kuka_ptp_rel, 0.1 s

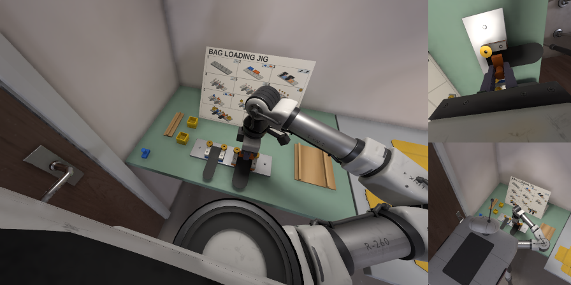R joints 71 92 -81 138 -81 95 -23, 559 -8 898, -1 0 -100, -100 -2 1, 19. Torso joints 588. Base. Camera 241 20 1370, 57 16 -81, 27 -96 0

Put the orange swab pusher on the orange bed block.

PTP_REL {A1 0.05, A2 -0.17, A3 -0.52, A4 0.10, A5 -0.49, A6 -0.22, A7 0.48}
GRIP(0.0)
